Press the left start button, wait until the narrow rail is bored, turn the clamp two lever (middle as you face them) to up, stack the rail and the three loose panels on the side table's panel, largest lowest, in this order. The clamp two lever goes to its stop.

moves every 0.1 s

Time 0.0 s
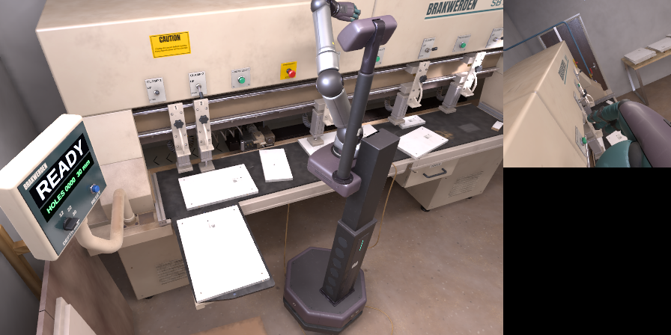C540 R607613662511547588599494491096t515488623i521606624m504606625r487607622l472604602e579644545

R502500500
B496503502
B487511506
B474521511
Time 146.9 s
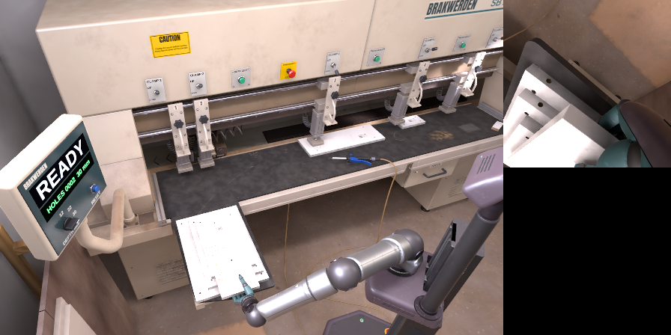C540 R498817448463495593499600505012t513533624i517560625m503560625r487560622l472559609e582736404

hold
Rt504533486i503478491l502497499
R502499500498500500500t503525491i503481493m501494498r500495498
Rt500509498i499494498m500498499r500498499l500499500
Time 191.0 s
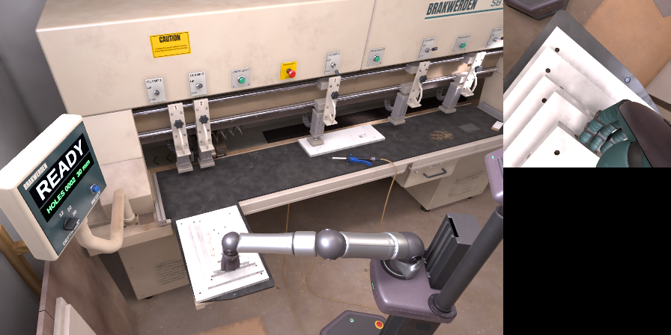C540 R485806470470558575522581446033t515523624i521571626m503570625r487571621l473573609e573727426

R501491504502500501500
R507482485505500502500
R512474470507500503500m501500500
R514470463508500503500
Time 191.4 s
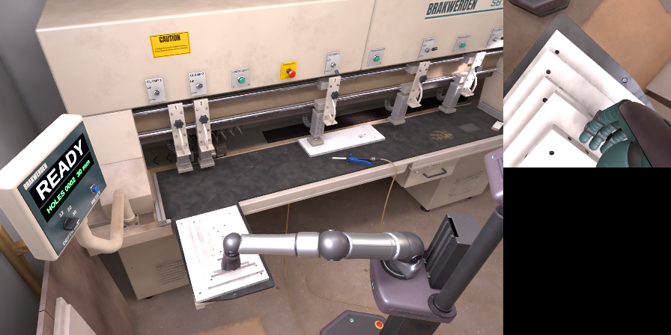C540 R486800467468554578520584450033t515523624i521571626m504570626r487571621l473573609e575725423

R515469462508500503500
R515470462508500503500
R515470463508500503500e523489464
R515470462508500503500
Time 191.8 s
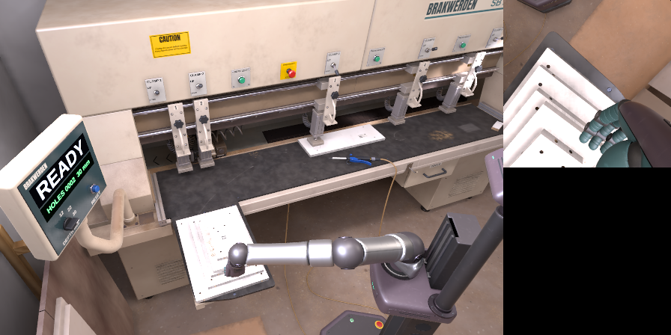C540 R490791455466546582517589457033t515523624i521571626m504570626r487571621l473573609e583719412

R515470462509500503500
R514471464508500503500
R511479475
R507488487503501501500
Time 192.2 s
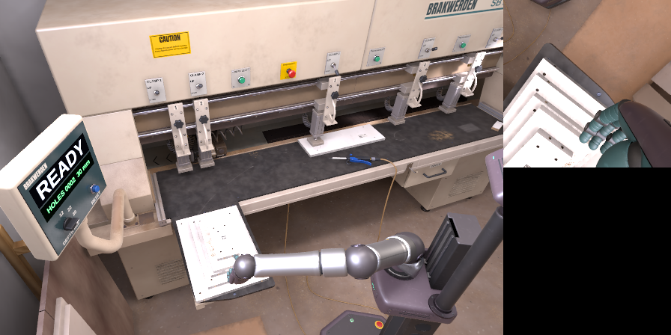C540 R494783445465539585515592464033t515523624i521571626m504570626r487571621l473573609e590716402

hold
hold
R501499500
hold
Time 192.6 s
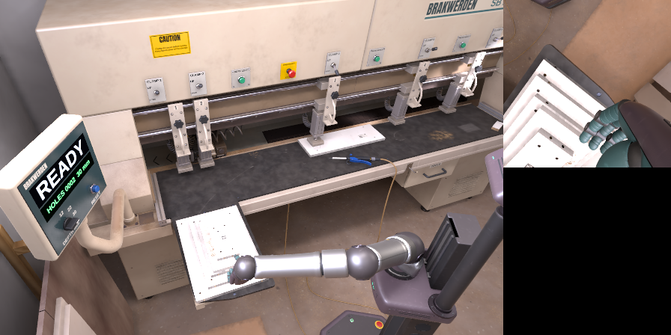C540 R495782444466538586514593465033t515523624i521571626m504570626r487571621l473573609e591716402

R504498500t500495500i500505500m500506500r500505500l500506500
R515496498t500483500i500517500m500516500r500517500l499517500
R527493496t500482500i500518500m500516500r500517500l500515500
R538491493m500513500
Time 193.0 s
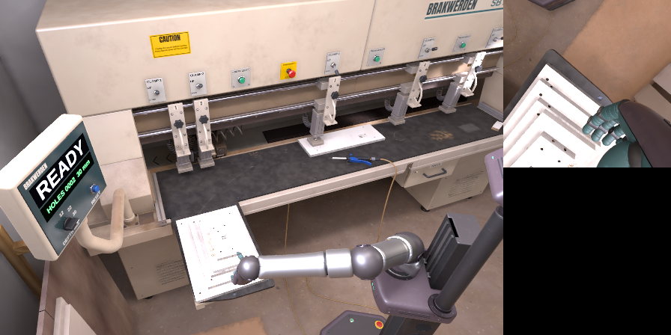C540 R499781443466538586514593465064t515508625i521587626m504585626r487587621l473589609e593714400

R543490493e535476484
R544490493l500501500
R544490493500500500500
R544490493l500501500
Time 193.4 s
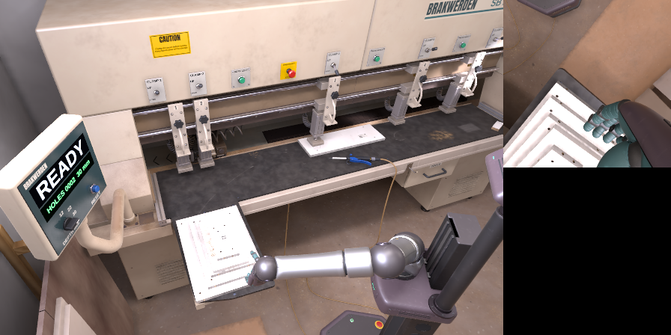C540 R513778441465538586514593465070t515504624i521589626m504589626r487589621l473590609e605706396

R544490493l500501500
R544490493
R542491493l500501500e536482495
R531493495
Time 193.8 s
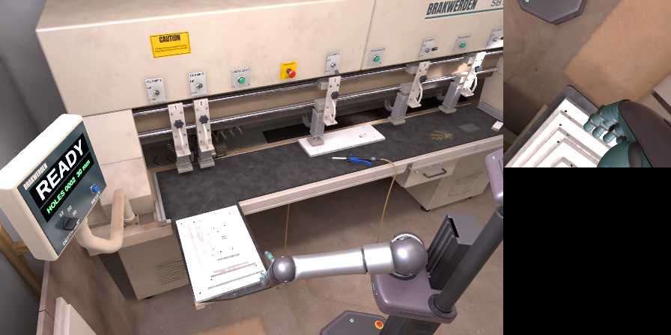C540 R526775438465538586514593465070t515504624i521589626m504589626r487589621l473591609e617698395

R518496498
hold
hold
hold
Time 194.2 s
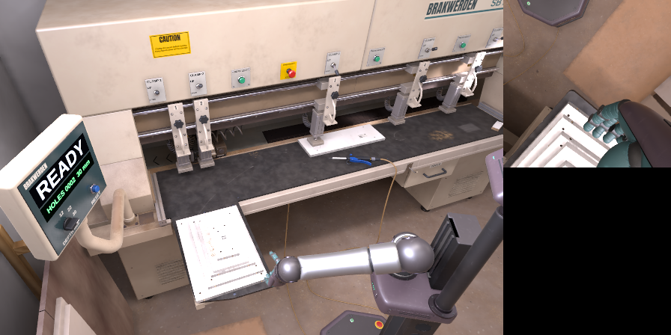C540 R529774438465538586514593465070t515504624i521589626m504589626r487589621l473591608e621697395

hold
hold
R502498501
hold
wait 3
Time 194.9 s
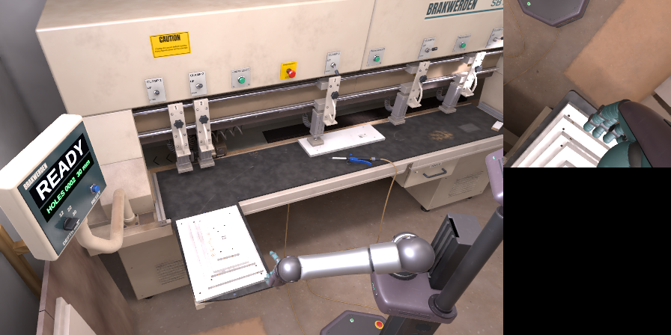C540 R529774438465538586514593465070t515504624i521589626m504589626r487589621l473591608e621696395

hold
hold
hold
hold
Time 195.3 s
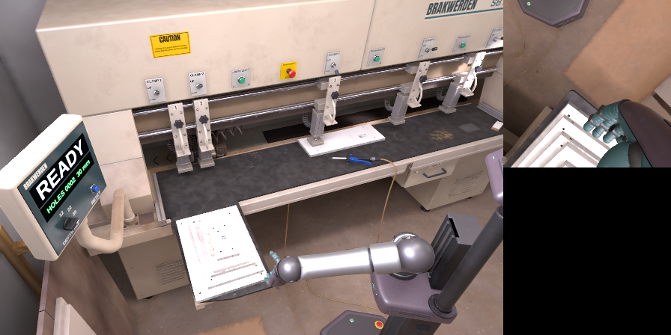C540 R529774438465538586514593465070t515504624i521589626m504589626r487589621l473591608e621696395

hold
hold
hold
hold
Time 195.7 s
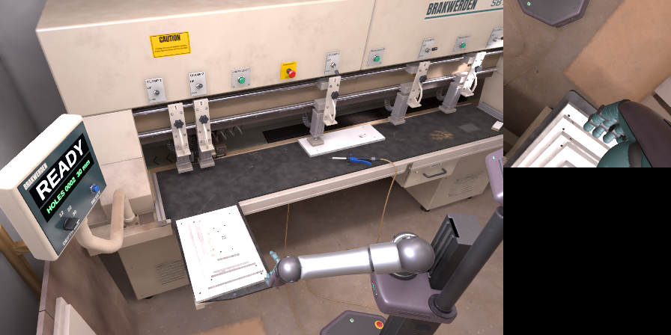C540 R529774438465538586514593465070t515504624i521589626m504589626r487589621l473591608e621696395

hold
hold
hold
hold
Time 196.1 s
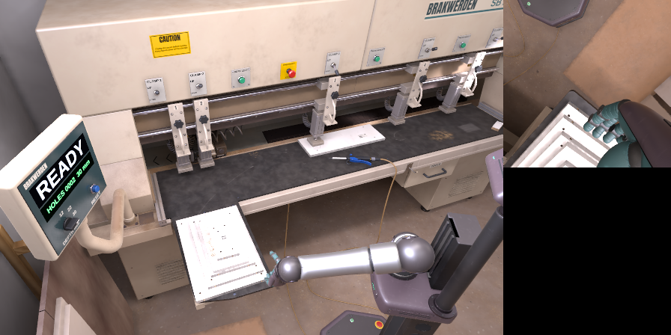C540 R529774438465538586514593465070t515504624i521589626m504589626r487589621l473591608e621696395

done
